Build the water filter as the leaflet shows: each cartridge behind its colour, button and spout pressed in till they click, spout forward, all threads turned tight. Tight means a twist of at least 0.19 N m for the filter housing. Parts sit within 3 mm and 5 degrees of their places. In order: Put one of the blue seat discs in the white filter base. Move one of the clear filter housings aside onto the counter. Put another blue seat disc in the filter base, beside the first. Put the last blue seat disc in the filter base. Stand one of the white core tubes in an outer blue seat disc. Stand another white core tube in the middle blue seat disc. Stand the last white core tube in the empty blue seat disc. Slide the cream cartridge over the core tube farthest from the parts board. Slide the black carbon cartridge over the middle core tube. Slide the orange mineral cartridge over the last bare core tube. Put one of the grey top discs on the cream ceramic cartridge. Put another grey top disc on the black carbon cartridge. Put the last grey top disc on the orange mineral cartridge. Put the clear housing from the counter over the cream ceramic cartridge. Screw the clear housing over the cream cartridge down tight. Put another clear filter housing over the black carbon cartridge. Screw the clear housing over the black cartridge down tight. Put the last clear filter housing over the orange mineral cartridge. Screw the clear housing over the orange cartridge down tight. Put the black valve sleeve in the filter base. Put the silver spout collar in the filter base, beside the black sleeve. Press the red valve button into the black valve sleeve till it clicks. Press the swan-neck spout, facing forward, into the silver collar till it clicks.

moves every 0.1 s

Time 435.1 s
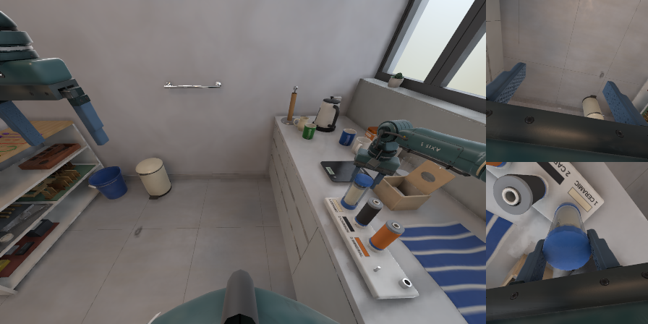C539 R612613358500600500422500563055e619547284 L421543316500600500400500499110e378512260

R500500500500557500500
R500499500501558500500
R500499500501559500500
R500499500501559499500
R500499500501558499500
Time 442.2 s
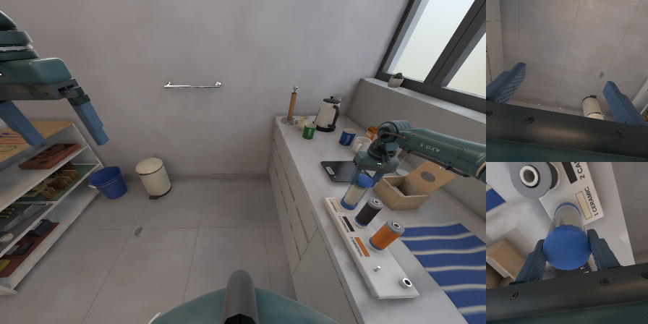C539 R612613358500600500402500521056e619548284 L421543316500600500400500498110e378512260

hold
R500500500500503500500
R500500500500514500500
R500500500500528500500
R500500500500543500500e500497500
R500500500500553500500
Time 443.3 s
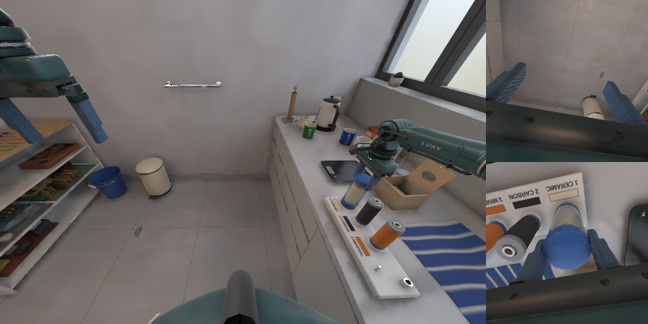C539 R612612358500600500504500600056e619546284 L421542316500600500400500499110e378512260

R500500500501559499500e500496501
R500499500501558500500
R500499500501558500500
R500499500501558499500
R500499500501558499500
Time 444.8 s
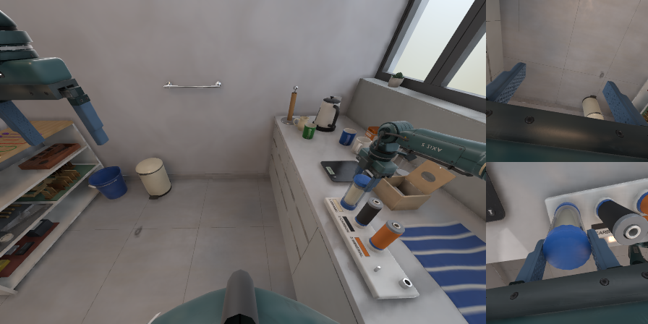C539 R612614358500600501497501400056e619546284 L421543316500600500400500498110e378512260

R500498499499559499500
R500498499499557500500e499496502
R500498500500550500500
R500498500500539500500
R500498500500522500500
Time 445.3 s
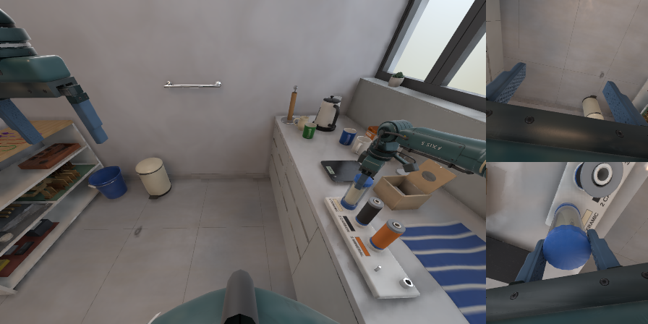C539 R612613358500600500419500442056e619545284 L421542316500600500400500498110e378512260

R500498500500508500500
hold
hold
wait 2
R500498500500500500513
hold
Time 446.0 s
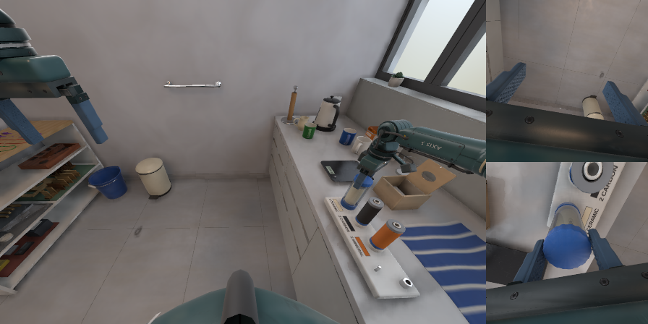C539 R612612358500600500415500448063e619545284 L421542316500600500400500499110e378512260

hold
hold
R500500499500488500500
R500500499500465500500
R500500500499449500500
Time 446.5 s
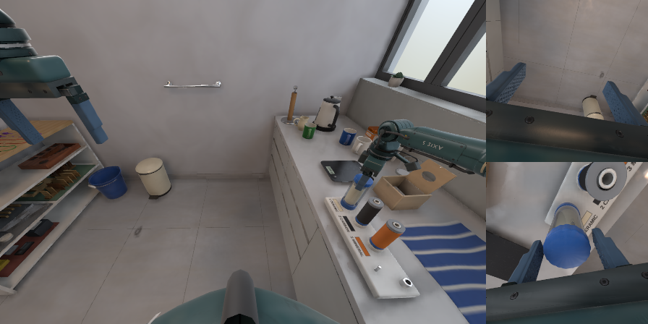C539 R612612358500600500435500424069e619545284 L421542316500600500400500498110e378512260

R500501500499443500500
R499501500499442500500
R500500500500441500500
R500499500500442501500
R500500500500442500500e500497501
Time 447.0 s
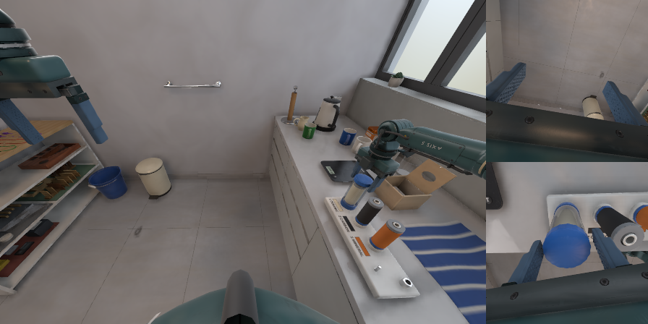C539 R612612358500600500532500405069e619546284 L421542316500600500400500499110e378512260

R500500500499442500500
R500500500500441500500
R500501500500442500500
R500500500500442500500
R500500500499442500500
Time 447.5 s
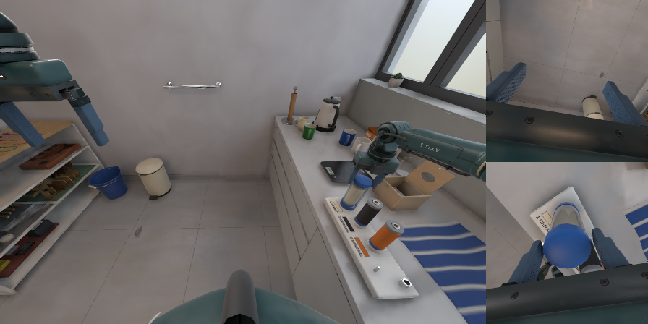C539 R612614358500600500598500480069e619547284 L421543316500600500400500498110e378512260

R500500500499442500500
R500500500499442500500
R500500500500442501500
R500500500500442501500
R500500500500441500500
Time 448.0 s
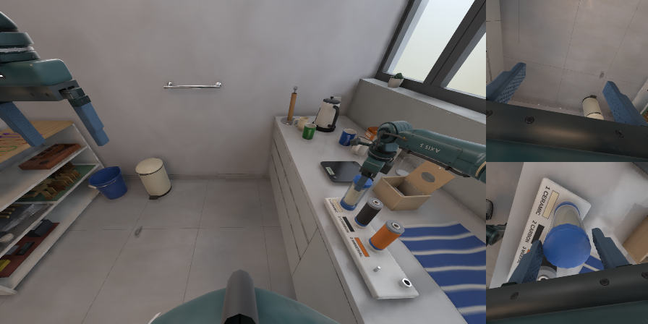C539 R612614358500600500567500574069e619548284 L421543316500600500400500498110e378512260

R500500500499442500500e499497502
R500500500499442500500
R500499500500442500500
R500500499500442501500
R500500500499442500500
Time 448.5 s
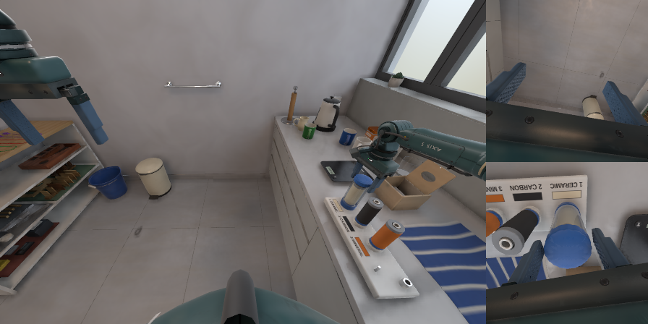C539 R612613358500600500470500595069e619547284 L421542316500600500400500499110e378512260

R500500501499442500500
R500500501500441500500
R501500500500442500500
R500500499500454500500
R499502499499476500500
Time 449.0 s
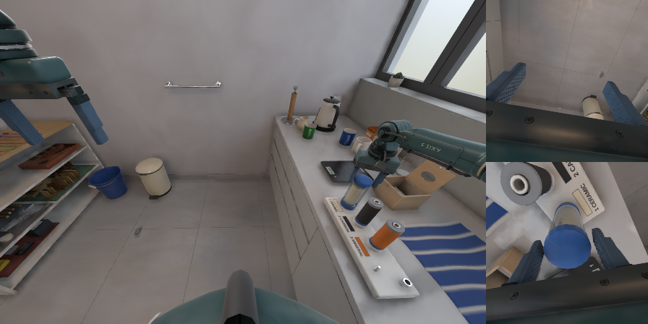C539 R612613358500600500406500533069e619547284 L421542316500600500400500499110e378512260

R500503500
hold
hold
hold
R500500500500500500477
hold
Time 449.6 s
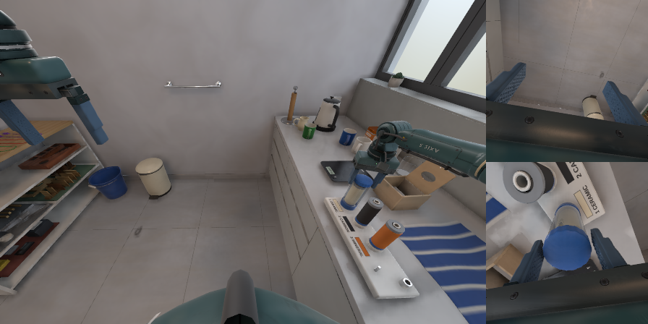C539 R612614358500600500405501531061e619548284 L421542316500600500400500498110e378512260

hold
hold
hold
hold
R500500500500513500500
R500500500501535500500e501496499
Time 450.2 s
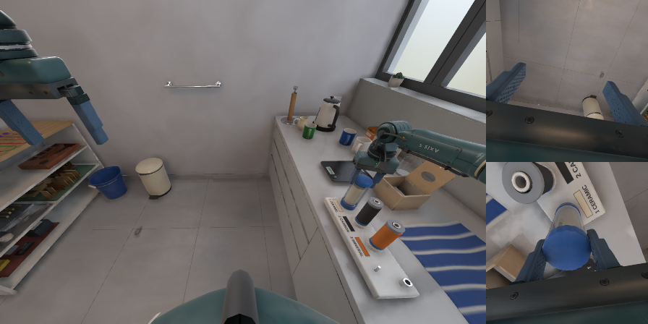C539 R612614358500600500407500537055e619548284 L421542316500600500400500498110e378512260

R500500500501551500500
R500500500501556500500
R500499500501557500500
R500499500501558500500
R500499500501558500500
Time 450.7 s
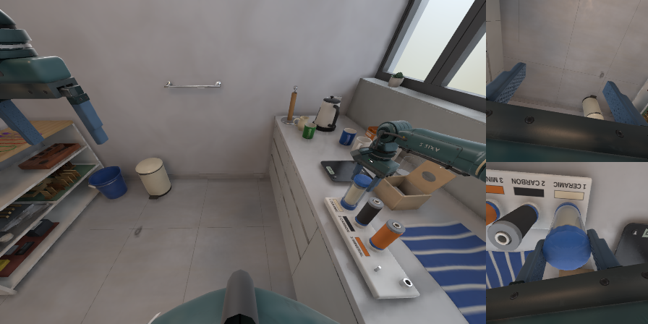C539 R612614358500600499478500598055e619547284 L421542316500600500400500498110e378512260

R500499500501558499500
R500499500501558499500
R500499499501558499500e501496500
R500499499501558499500
R500499499501557499500
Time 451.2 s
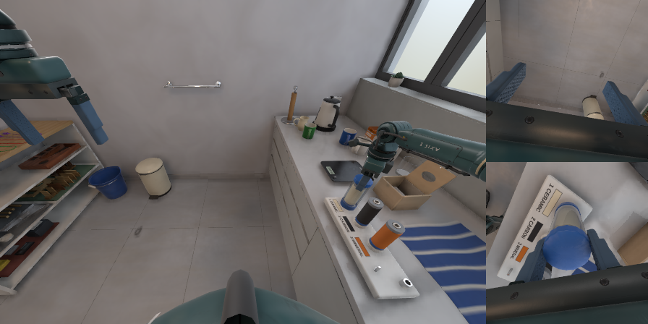C539 R612614358499600499573501568055e618546284 L421542316500600500400500499110e378512260

R500499499501557499500
R500499499501558498500
R500498499500550498500
R500498499500536498500
R500498499500526498500
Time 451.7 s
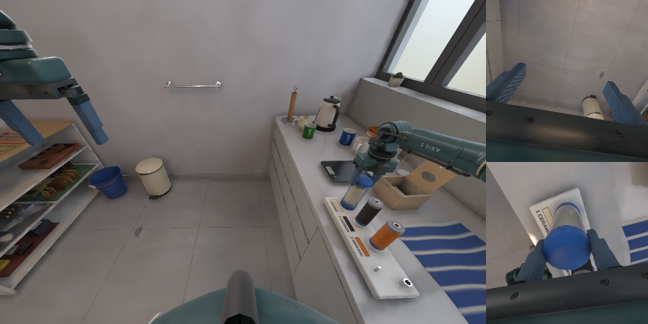C539 R612614358499600500599501486055e619547284 L421542316500600500400500498110e378512260

R500498499500523498500
R500498499500522498500
R500498499500522498500
R500498499499517499500
R500498499499509499500
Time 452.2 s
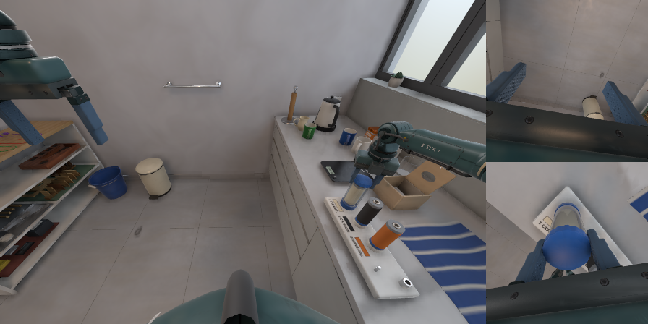C539 R612614358499600501587501451055e619547284 L421542316500600500400500498110e378512260

hold
hold
R500498499499501499515
hold
hold
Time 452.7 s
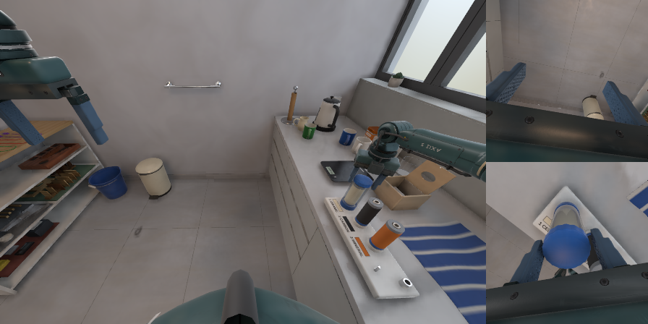C539 R612613358499600500586501449070e619547284 L421542316500600500400500498110e378512260

hold
R500500500
R500495500
R500488500500499500500
R501477499500497500500e503488498
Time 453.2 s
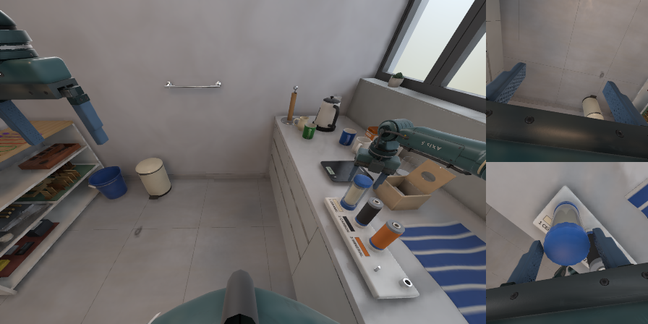C539 R612611358500600500586500449070e619546284 L421542316500600500400500498110e378512260

R502470498500495500507
R503469498500492500500
R503474498500491500500
R503483498500492500500
R502491498500494500500
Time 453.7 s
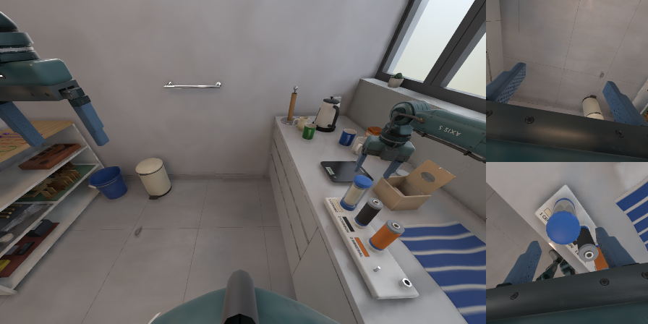C539 R614599357500600500591500459077e620541282 L421543316500600500400500498110e378512260

hold
hold
hold
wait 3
R500501500
hold
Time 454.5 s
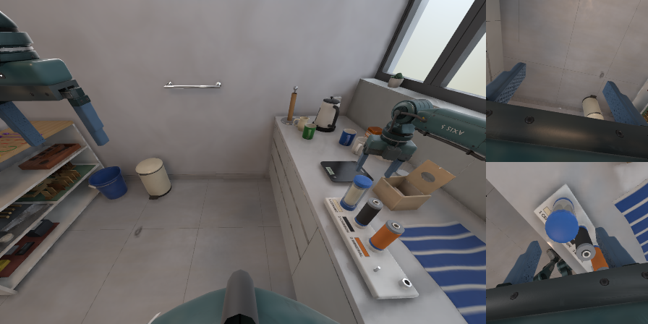C539 R614598357500600500593500462077e621541282 L421543316500600500400500498110e378512260

hold
hold
B498500497
B493500487
B486501472
B479502456
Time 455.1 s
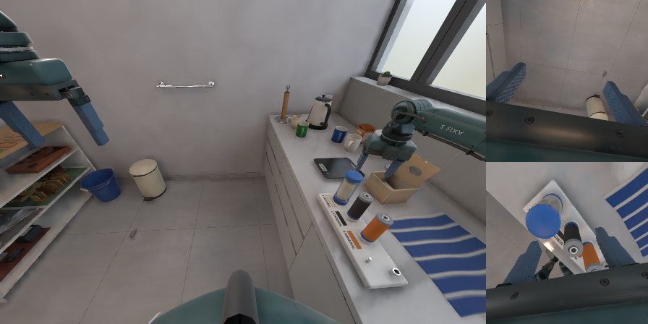C540 R614598357500600500593500462077e620541285 L421543316500600500400500499110e378512259

B472504444
B467504434
B464505427
B463505425
B463505425
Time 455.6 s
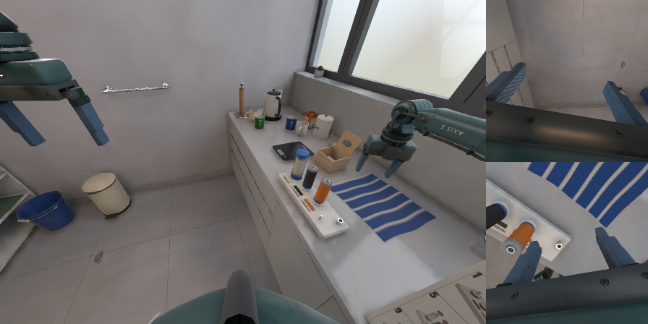C539 R614598357500600500593500462077e619541287 L421543316500600500400500498110e377512259

B465504429
B469504434
B473504444
B479503456
B486501471
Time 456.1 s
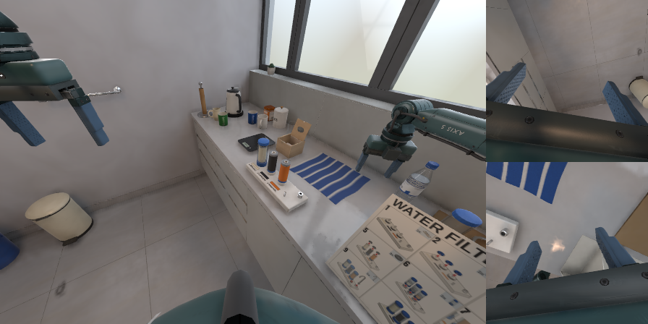C539 R614598357500600500593500462077e620541284 L421543316500600500400500498110e378512260

B493500485
B497498491
B494495483
B488490468
R502500498500500500500 B482486452
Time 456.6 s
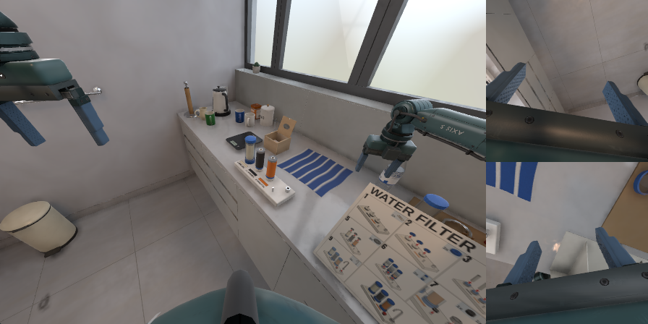C540 R614598357501600500593499463077e619541285 L421543316500600500400500499110e377512259

B478483440
R501500500 B474481432
B472480426
B471479424
B472479424
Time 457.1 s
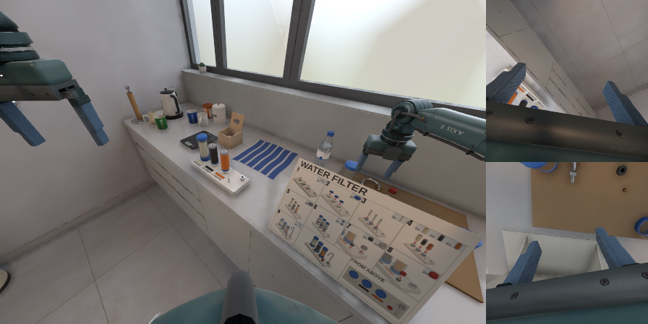C539 R614598357500600500593500463077e617541287 L421543316500600500400500499110e376512258

B474480430
B477483437
B481486447
B485489460
B491493475
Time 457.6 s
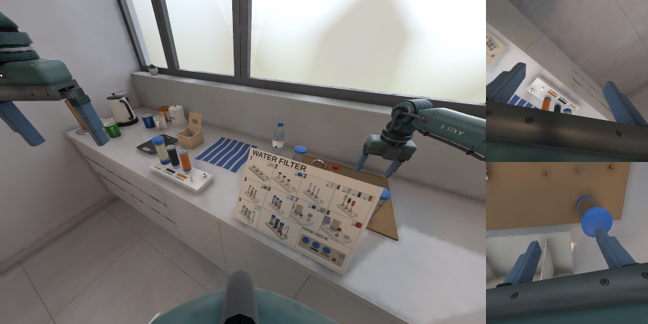C539 R614598357500600500593500463077e619541284 L421543316499600500400499498110e377512260

hold
hold
hold
hold
hold
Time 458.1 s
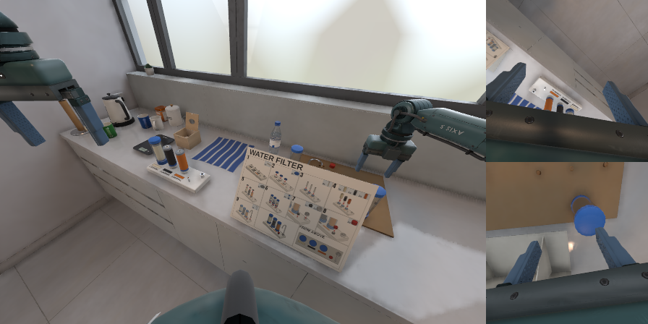C539 R614598357500600500593500463077e621541282 L421543316500600500400500499110e378512260

R501500500500498500500
R501500500500496500500
R502501498500492500500
R504502497500488500500
R506502497500484500500
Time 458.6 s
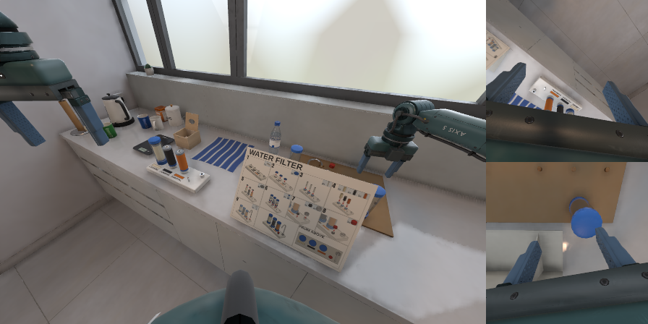C539 R615598356500600500597500476077e621541281 L421543316500600500400500498110e378512260

R507502497500482500500
R507503496500481500500
R507503496500481500500
R507503496500481500500
R506502497500481501500
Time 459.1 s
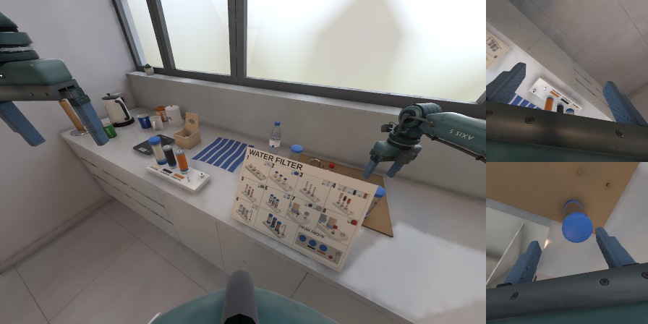C539 R619600354500600500599500510077e623542279 L421543316500600500400500498110e378512260

R506502497500481501500
R507502496500481500500
R507503496500481500500
R506504497500482500500
R505507498500485500500
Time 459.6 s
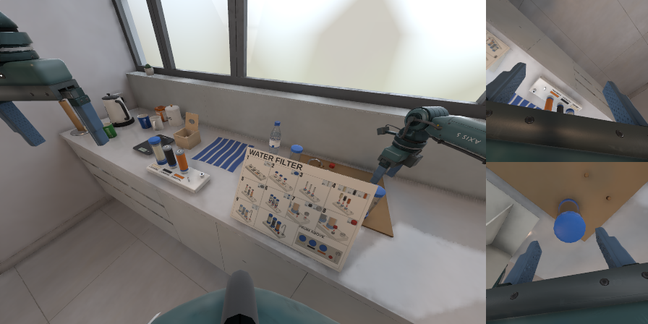C539 R622601353500600500591500542077e624543277 L421543316500600500400500498110e378512260

R505509498500488500500
R503509498500493500500
R502508499500496500500
hold
R500502500
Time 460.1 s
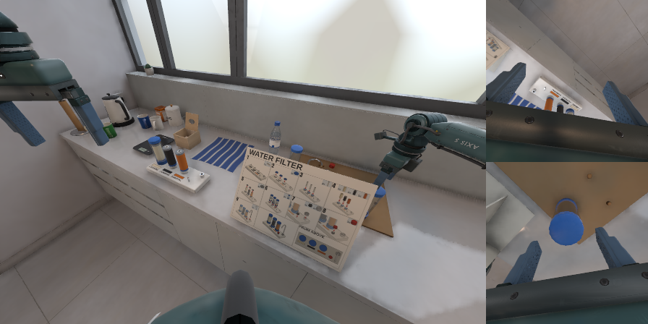C539 R623605352500600500586500551077e624544277 L421543316500600500400500498110e378512260

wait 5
R500499501
hold
hold
hold
R499503500
